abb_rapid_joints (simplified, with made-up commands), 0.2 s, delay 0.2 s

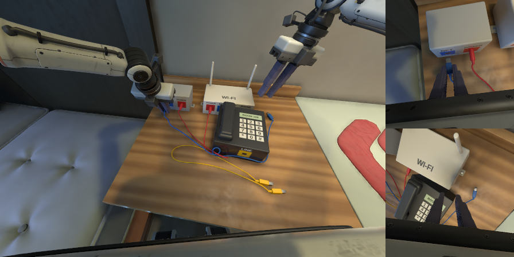R joints 110 48 -103 73 -67 91 20, 538 -302 137, 0 21 -98, 8 -97 -21, 29. L joints 113 21 -123 93 89 -51 -120, 583 81 43, 41 -10 -91, -23 -97 0, 14. Torso joints 260. Base. Head -4 50. Camera 147 -5 424, 64 -5 -76, -7 -100 0
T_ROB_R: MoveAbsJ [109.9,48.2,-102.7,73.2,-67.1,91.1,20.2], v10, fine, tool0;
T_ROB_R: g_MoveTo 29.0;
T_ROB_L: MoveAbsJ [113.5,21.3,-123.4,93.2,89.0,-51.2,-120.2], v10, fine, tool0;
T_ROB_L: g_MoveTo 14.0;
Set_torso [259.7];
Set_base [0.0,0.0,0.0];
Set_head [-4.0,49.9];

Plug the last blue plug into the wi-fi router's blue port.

T_ROB_R: MoveAbsJ [106.7,47.1,-110.0,69.1,-75.9,86.8,13.6], v300, fine, tool0;
T_ROB_L: MoveAbsJ [113.6,21.3,-123.4,93.4,88.8,-51.2,-119.9], v10, fine, tool0;
T_ROB_L: g_MoveTo 0.0;
